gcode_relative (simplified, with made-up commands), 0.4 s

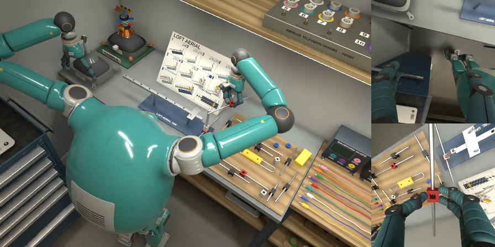R 461 -244 248, -5 -7 -100, 51 86 -8, 19, tips 0 -19 145, 12 18 146, -12 17 147. L 215 377 334, 0 0 -100, 0 -100 0, 126, tips 0 75 145, 12 -74 147, -12 -74 147. Base. Camera -432 -409 1186, 57 24 -78, 46 -89 6

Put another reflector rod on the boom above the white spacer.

T1 G91 G1 X-27.9 Y36.9 Z5.1 A0.0 B-1.1 C15.7 S4.4
